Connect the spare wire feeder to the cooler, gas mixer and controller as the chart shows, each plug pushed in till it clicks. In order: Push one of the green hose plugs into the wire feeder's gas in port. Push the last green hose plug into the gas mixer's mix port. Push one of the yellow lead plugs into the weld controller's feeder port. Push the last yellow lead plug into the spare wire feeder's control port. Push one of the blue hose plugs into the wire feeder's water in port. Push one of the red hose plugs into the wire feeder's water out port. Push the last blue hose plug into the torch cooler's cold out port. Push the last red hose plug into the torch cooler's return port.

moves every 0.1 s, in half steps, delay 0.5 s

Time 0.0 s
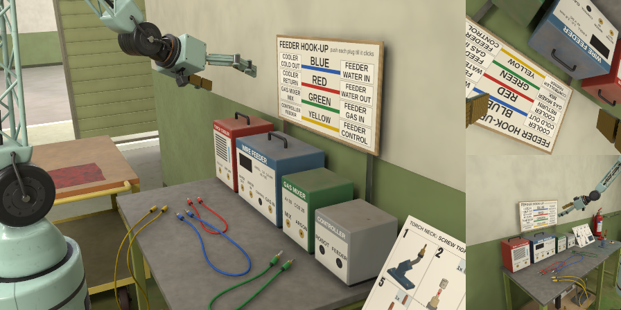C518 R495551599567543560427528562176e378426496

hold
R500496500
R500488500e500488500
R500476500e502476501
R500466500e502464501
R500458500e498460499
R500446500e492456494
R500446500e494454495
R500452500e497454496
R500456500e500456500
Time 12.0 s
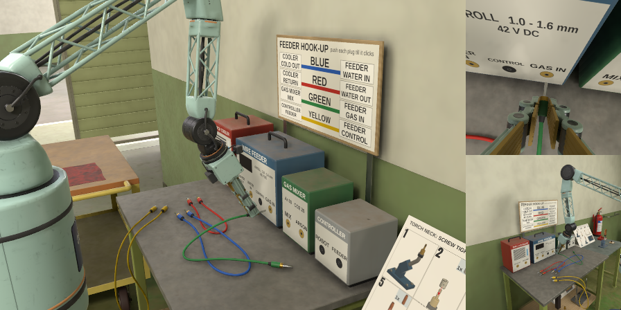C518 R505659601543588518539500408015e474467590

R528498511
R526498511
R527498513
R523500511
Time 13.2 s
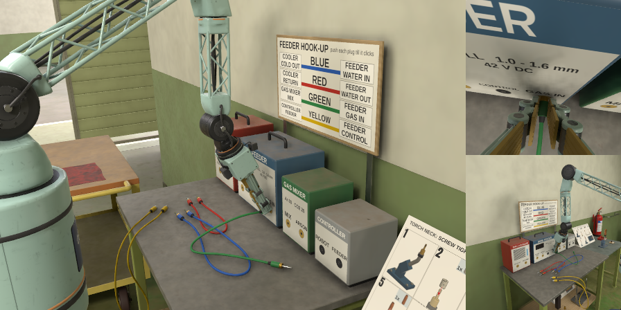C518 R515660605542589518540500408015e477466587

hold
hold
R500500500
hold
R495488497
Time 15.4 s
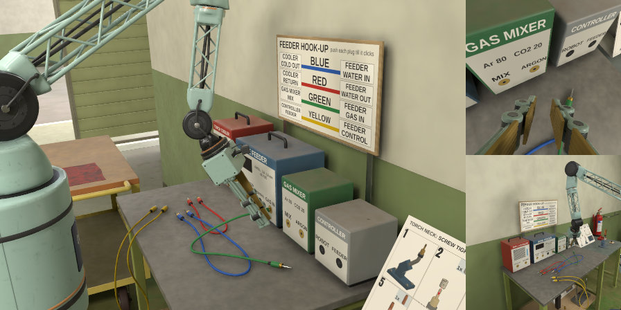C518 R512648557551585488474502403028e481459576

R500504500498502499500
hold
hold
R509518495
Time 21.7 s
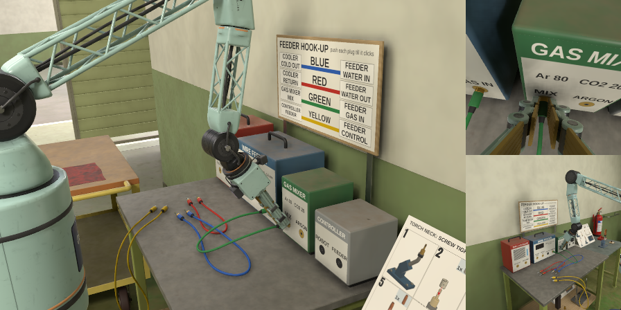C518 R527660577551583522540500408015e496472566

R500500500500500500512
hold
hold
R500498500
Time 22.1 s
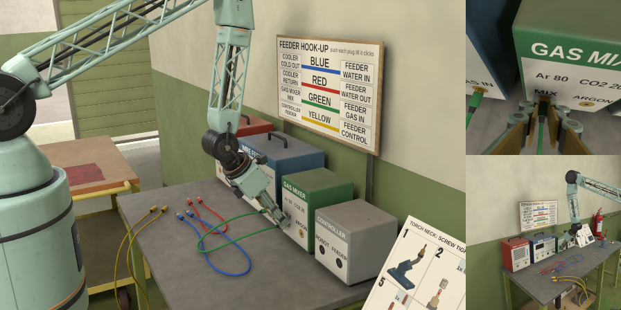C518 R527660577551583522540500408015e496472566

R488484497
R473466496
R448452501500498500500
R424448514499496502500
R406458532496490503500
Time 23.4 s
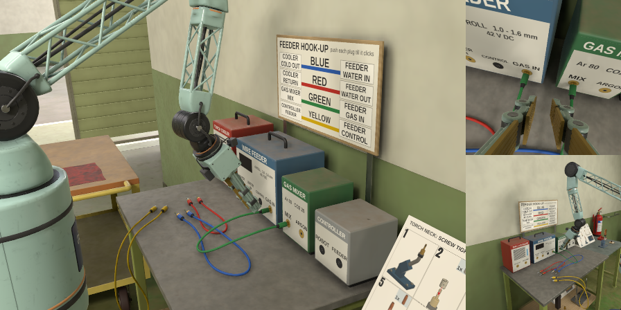C518 R501647586546585526550499413028e479459578

R399506570503468504500
R397504570504468500500
R397504570507468499500
R397506570507470499500
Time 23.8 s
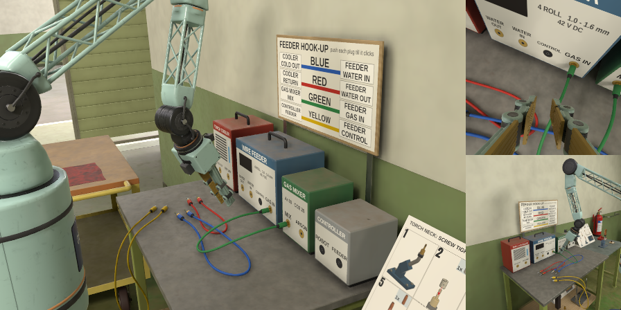C518 R480647600537588531567498426028e466457591

R397508570509468500500
R396510571510468498500
R401514570512470499500
R412522566511478501500
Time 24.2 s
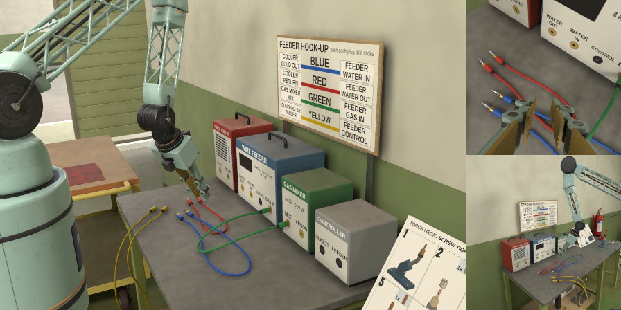C518 R459648615529588538581498442028e450459605

R428530556508486502500
R453532541
R476532526504496502500
R494522513
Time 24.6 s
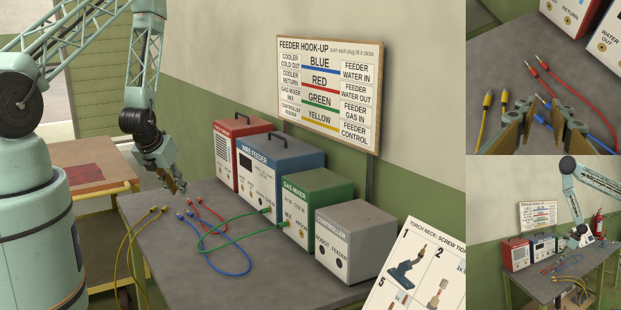C518 R438649629522585548592498460028e434463617

hold
hold
R501500498500498500500
hold
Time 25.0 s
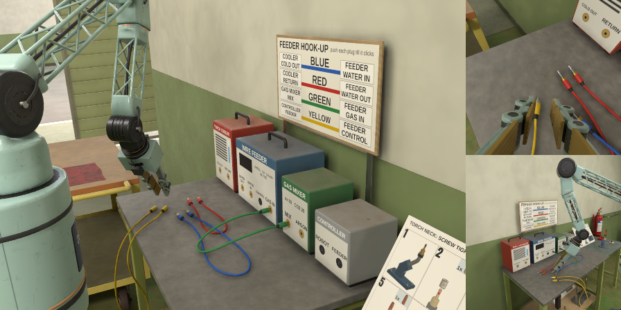C518 R423654641518583553595499470028e420471627

R500500500
hold
R502514510
R504532520499500502500
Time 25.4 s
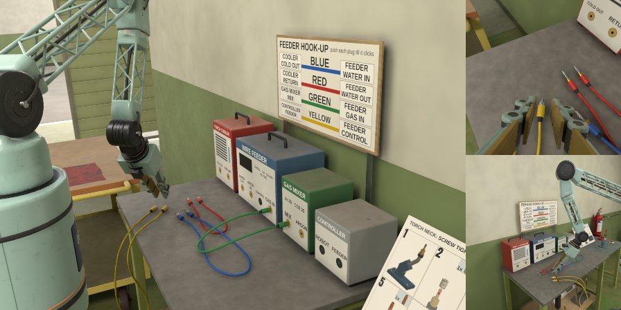C518 R422657642517582554596500470028e420475629

R502548519
R501552507
R498548499
R500542500
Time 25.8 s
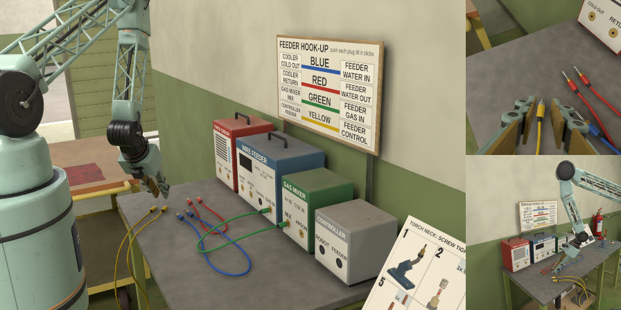C518 R423657642517582554596500471028e420475629

R500528500
R500516500
R501508498
hold
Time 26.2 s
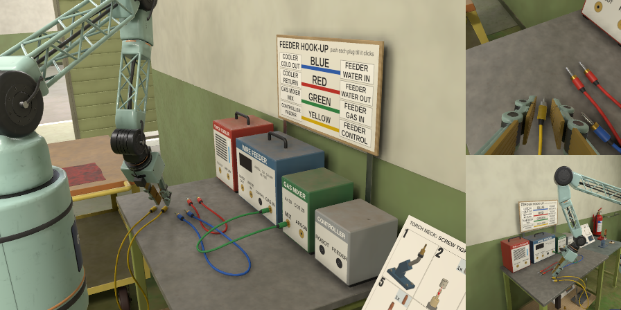C518 R423667645516583554596500471028e421483632

hold
R500500500498500499472
hold
hold
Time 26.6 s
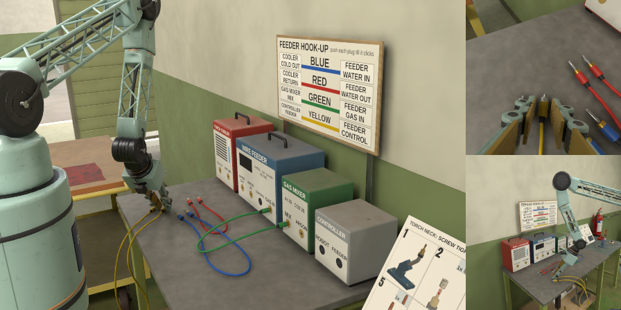C518 R423672645516583554596500471028e422490635

hold
hold
hold
R504474495
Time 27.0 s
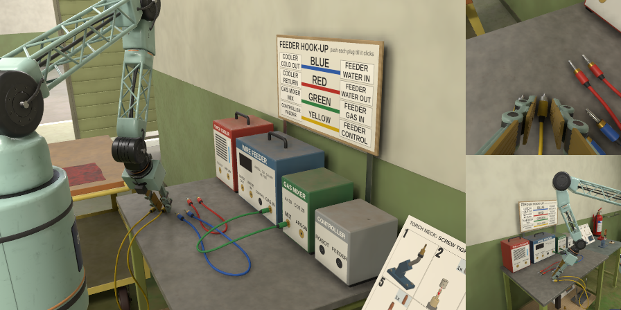C518 R423672645516583554596500471026e422490635

R511448487
R527430467499502502500
R546428447497504501500
R567436428495508502500
R576448413491512505500
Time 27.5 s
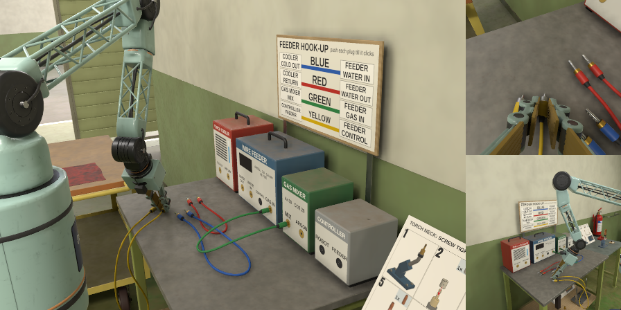C518 R423672645516583554596500471016e422490635

R583466407488516505500
R587474405486520506500
R586478402487522505500
R586484402485522504500
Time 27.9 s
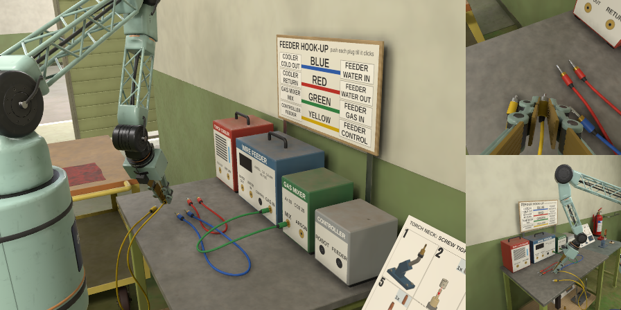C518 R428660639517583553595499470016e427477627

R588488403487522505500
R589490401487522505500
R589492401489522504500
R586494402492522503500
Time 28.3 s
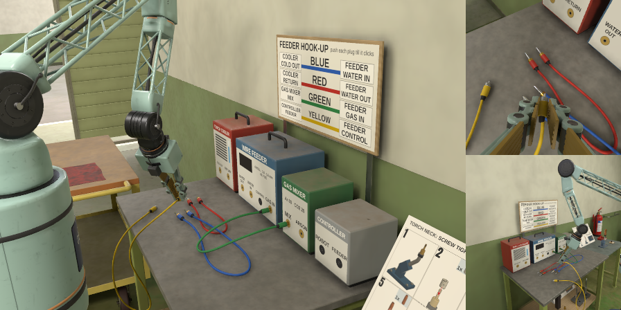C518 R444651620519587546592501460016e447464611

R587496400493524501500
R586498402496522500500
R586498402496522498500
R589500401499522497500
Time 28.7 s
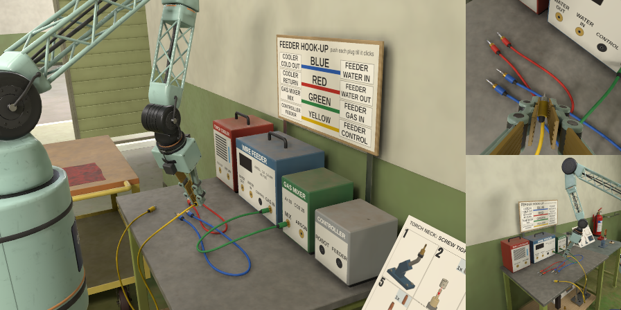C518 R462648600521591536585501447016e465457592

R587502400500522496500
R585504399501522494500
R583506403502522492500
R584506401503522490500
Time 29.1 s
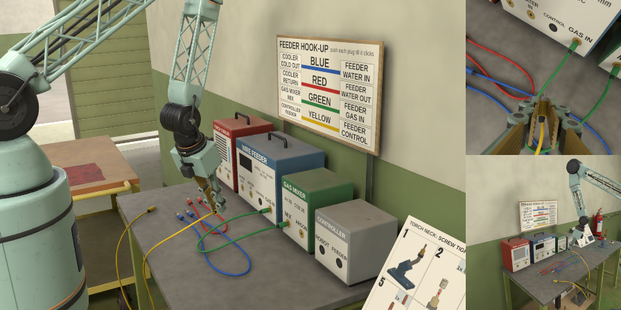C518 R479647579524593530576501435016e481454570

R584508401505522489500
R584510401506522487500
R585512404505522485500
R587514405505522485500
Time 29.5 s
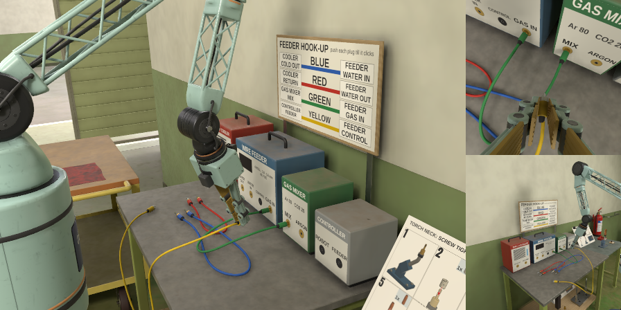C518 R497647559529592527565501424016e495454546

R591518406504520487500
R590524413503516488500
R585530431502510492500
R575532452501506494500
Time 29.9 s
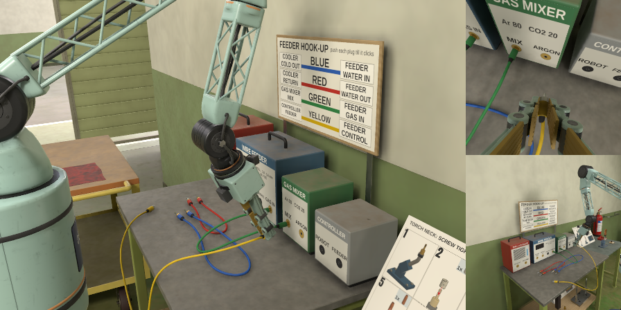C518 R514649538538589526553501415016e506458522

R556530476
R537524493
R519514503
hold
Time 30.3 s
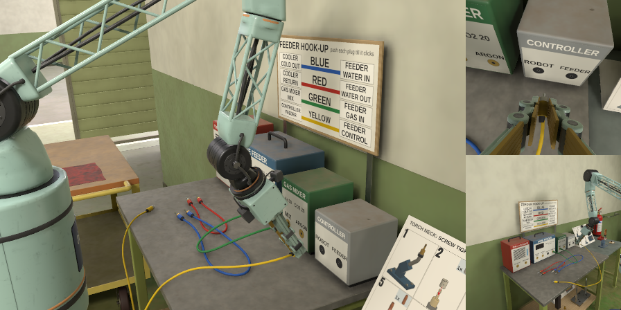C518 R533653518548584523542501409016e514465500

R499500502
hold
hold
hold
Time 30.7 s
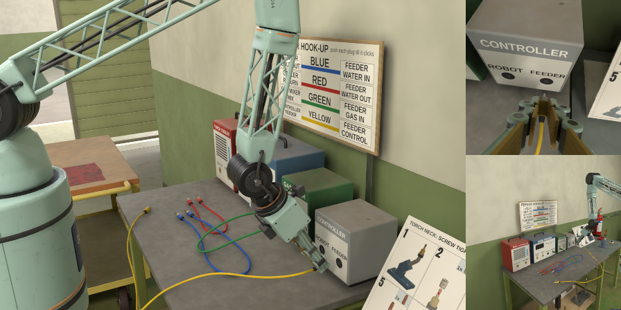C518 R545659511551583523540501408016e517472492

R509498504
R518500509
R520500510499500502500
R517500506
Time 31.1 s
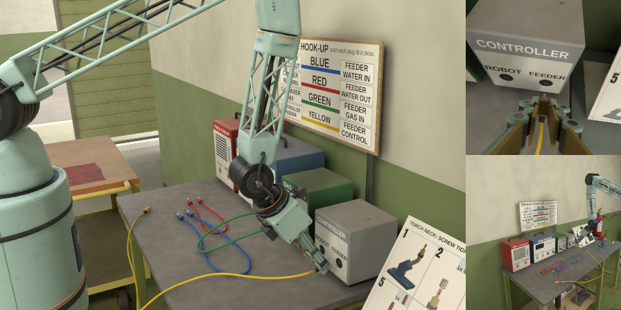C518 R546660512551583522539500408016e518472494

R517498506
R516498508
R518500509
R518500509
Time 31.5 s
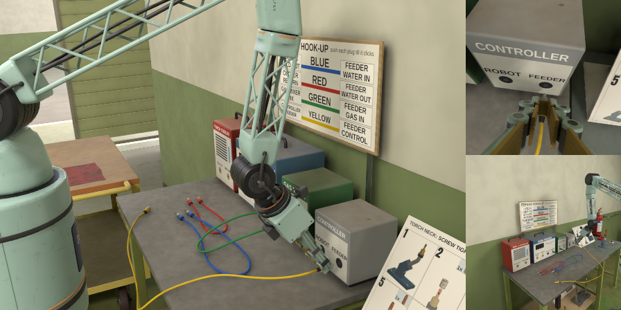C518 R547660513551583522540500408016e518472494

R519500507
R521500508
hold
R514500507500500496500
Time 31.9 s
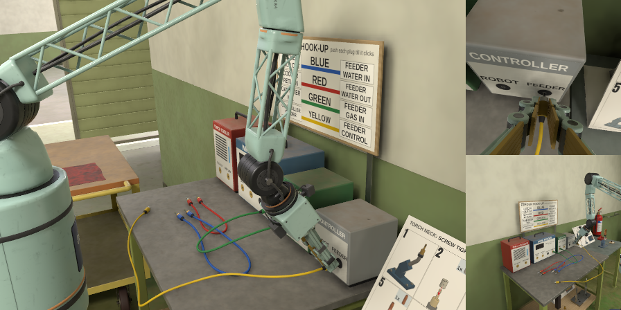C518 R551660514551583522539500408016e517471496

R507500504
R502500501
hold
hold
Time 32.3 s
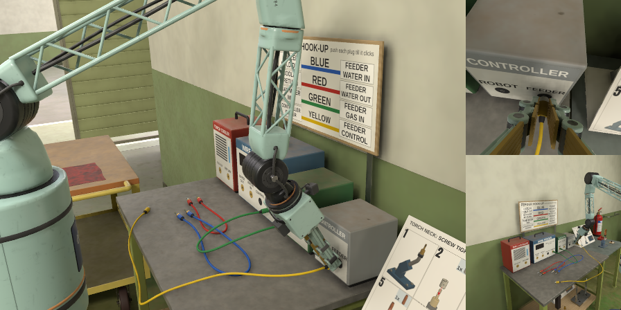C518 R553659515549584522540500408016e517470497

R500500500500500500500
hold
hold
hold
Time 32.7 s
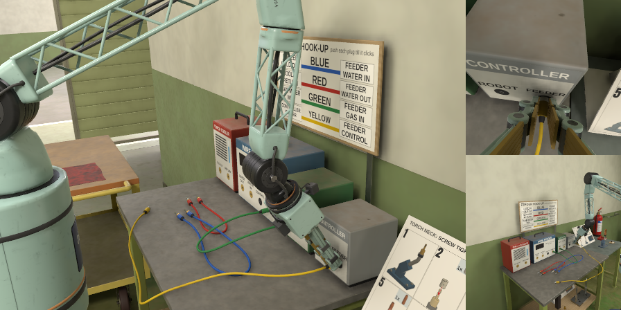C518 R553660515551584521539499408016e517471498

R500500500500500500514
R500500500500500500512
hold
hold
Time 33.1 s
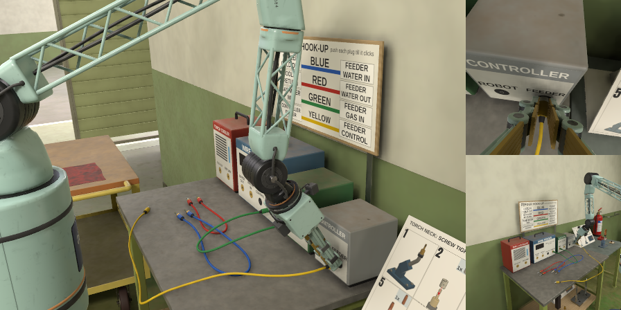C518 R553660515551583521539500408016e517471498

hold
R488484501
R476462504
R459446529500498500500
R449448562
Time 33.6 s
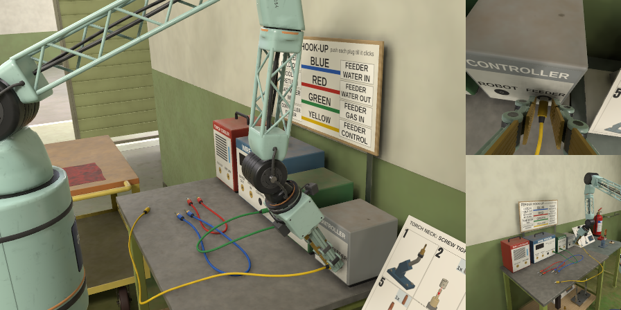C518 R553660515551583521539500408028e517471498

R445462593499494502500
R446476610499490502500
R446490618498486504500
R447496621499482506500
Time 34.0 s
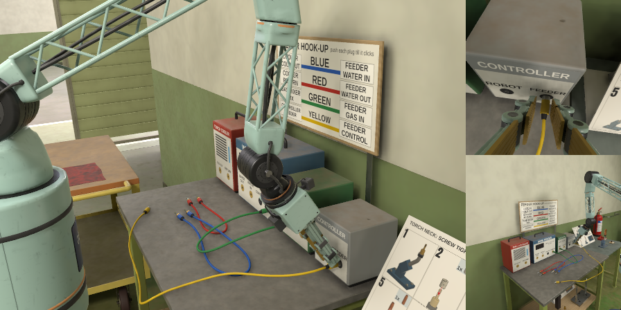C518 R550654516551583521539500408028e515468498

R442498618498478508500
R439500615498478508500
R434502612497478505500
R427502609499478506500
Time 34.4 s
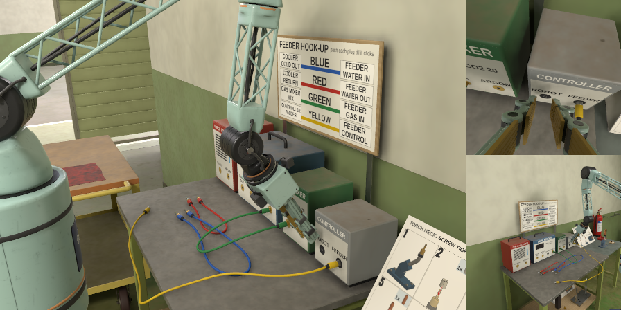C518 R539647535549584523544499410028e508459515

R418502603500476504500
R416502599500476504500
R409502595500478504500
R406502592501478503500
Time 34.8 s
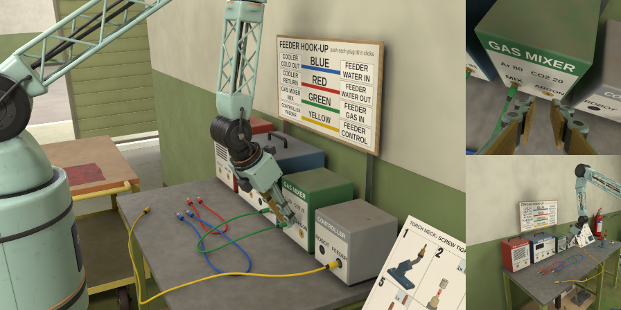C518 R527647560542586527556499417028e501456537

R402502586501476503500
R399504582501476503500
R395502578504478502500
R393504577504478502500
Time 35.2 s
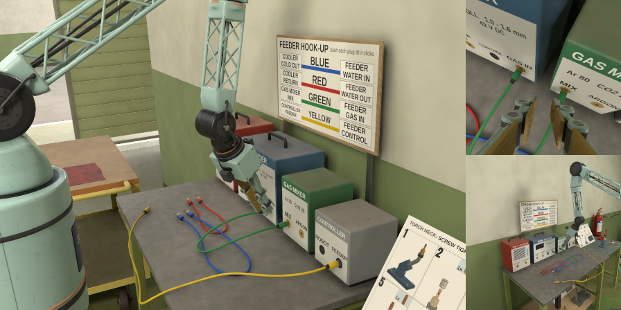C518 R510647581536588532568499427028e491455557

R391504571504478500500
R388502565506476501500
R385502562506476501500
R384504559506478501500
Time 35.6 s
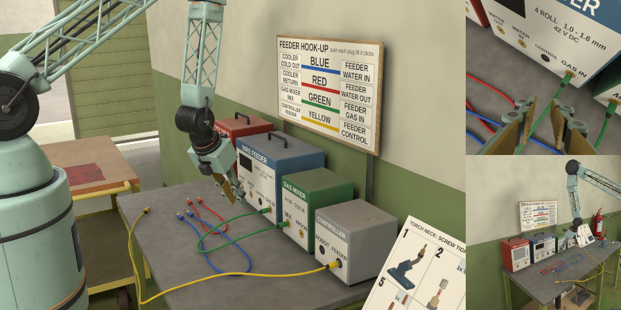C518 R490648599530588536578498438028e478456576

R381504560507478499500
R383506556509478500500
R381506551509476500500
R381506551509476500500
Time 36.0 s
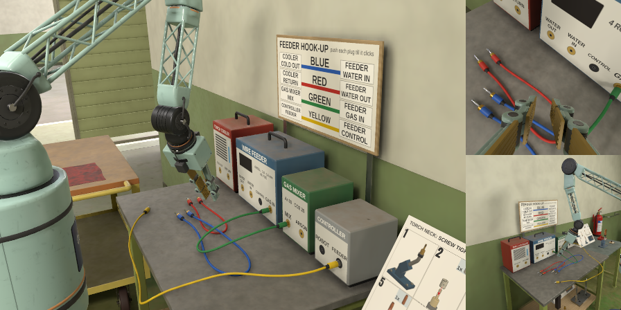C518 R467648613525587542587499450028e463458594

R380510550509480500500
R380516548506484501500
R393520545506488501500
R409522540504492502500
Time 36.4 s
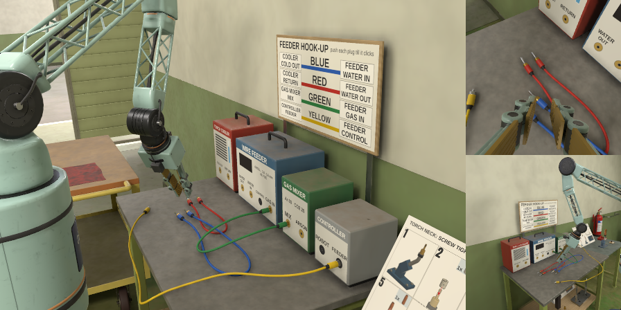C518 R443649625520585548593499464028e445463611

R437526529
R463526520
R486518511
hold
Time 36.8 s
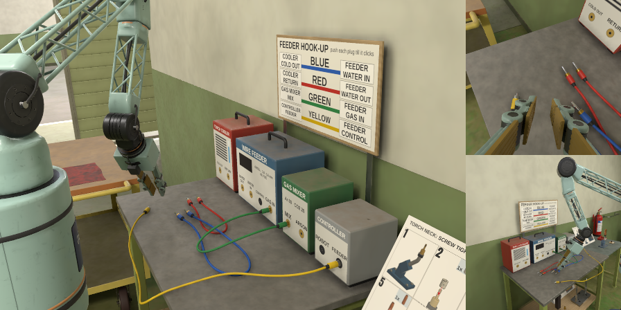C518 R418651636514583554597499476028e422469625

R500500500502498501500
hold
hold
R502516510
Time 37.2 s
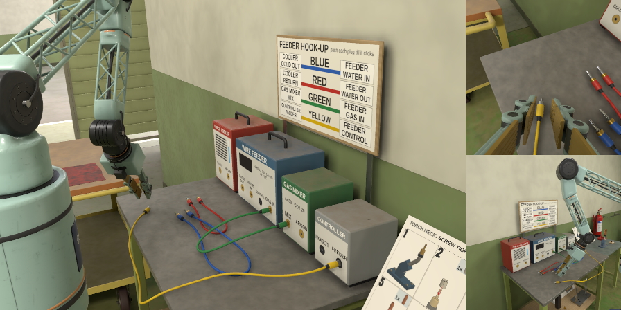C518 R406657641513583555597499478028e405475634

R502534519
R503552517
R500554504
R501548498500500500500
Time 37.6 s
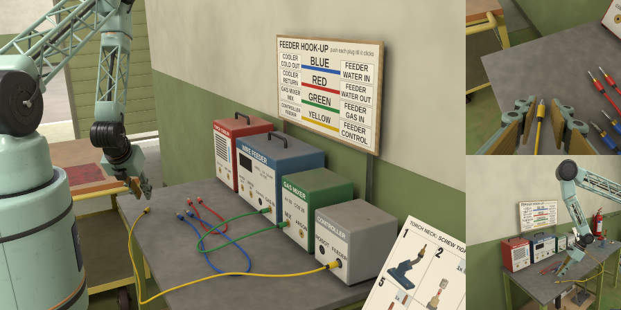C518 R406657642512582555598500478028e405477634

R500538500
R498526499
R498514499
R500506500
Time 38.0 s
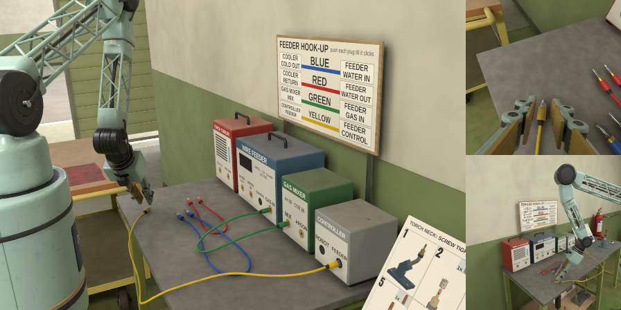C518 R407665644512582555598500479028e406483637

hold
R500500500500500500472
hold
hold
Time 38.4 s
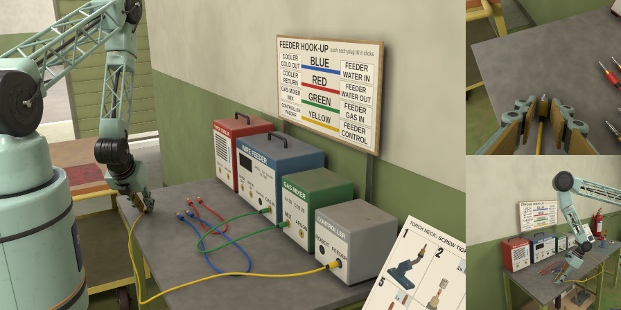C518 R406672644512582555598500479028e407492640

hold
hold
hold
R503474499
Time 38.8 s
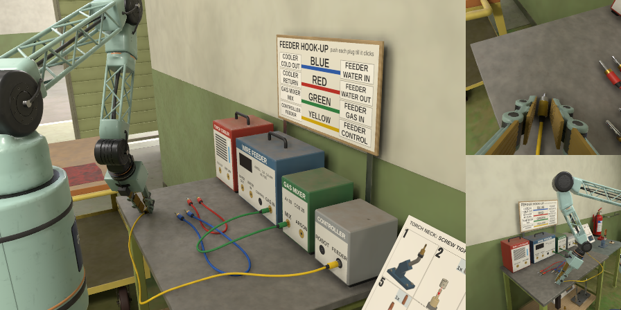C518 R406672644512582555598500479021e407493640

R511446496
R529422490497506501500
R551416483499514502500
R579424474499524502500
R601438467500534500500
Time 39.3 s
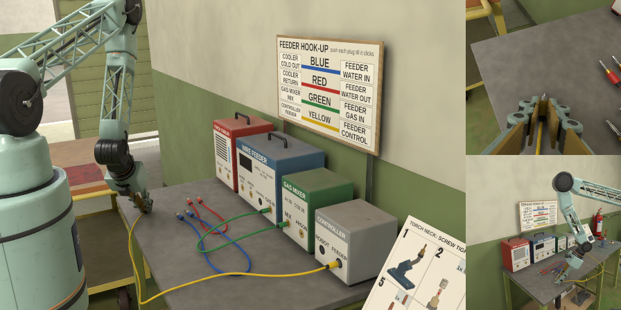C518 R406672644512582555598500479015e407493640

R616460463498540499500
R621474462499542497500
R624484461500542496500
R624490461498544495500
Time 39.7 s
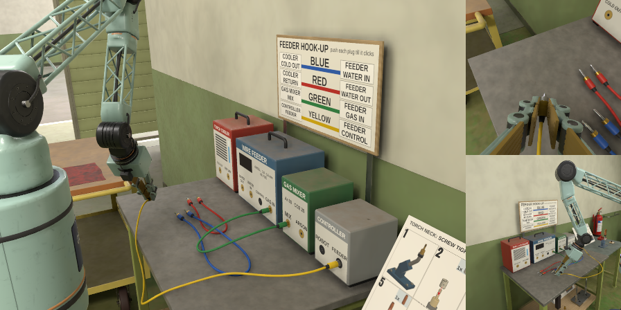C518 R414656641515583554596501472015e410477633

R625498459497544496500
R624502461497544496500
R624508461497544496500
R623512462497544496500
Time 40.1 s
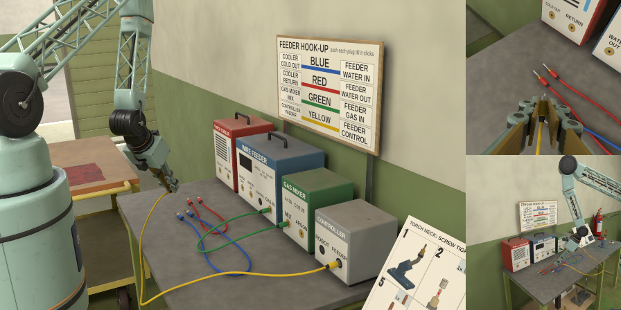C518 R437648634528583549586502448015e425465622

R621520466497542496500
R621528472497538496500
R606534483497528496500
R588538492499518497500
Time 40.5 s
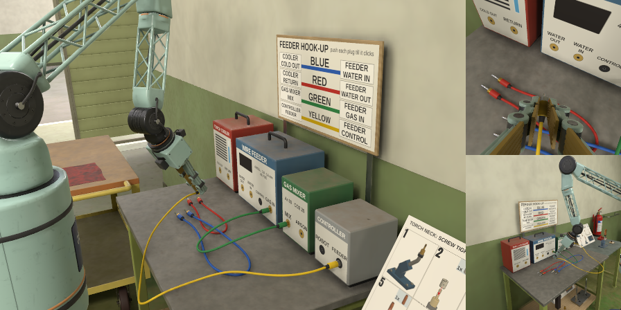C518 R463648625540583538567502426015e439462614

R560536500499510497500
R538530505
R517516506
hold
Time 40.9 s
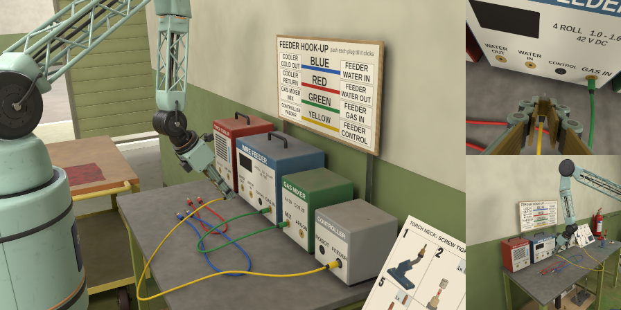C518 R488652619549583525545501411015e451464607

hold
hold
R500502500
R502502501
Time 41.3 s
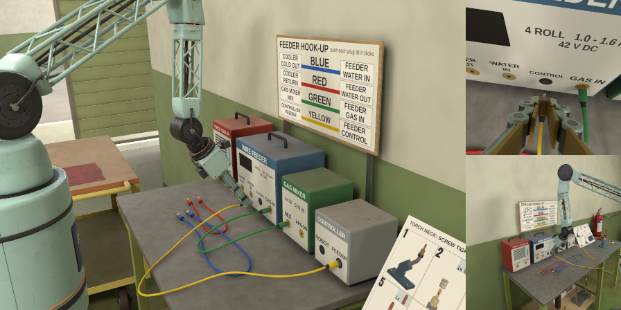C518 R499659619551583522539500408015e460470605

R509500504
R518500509
R520500510
R519500507
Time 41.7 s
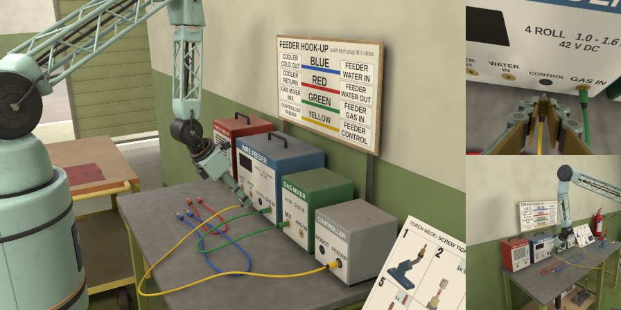C518 R499659619551583522539500408015e460471605

R517500506
R516500508
R518500509
R517498506
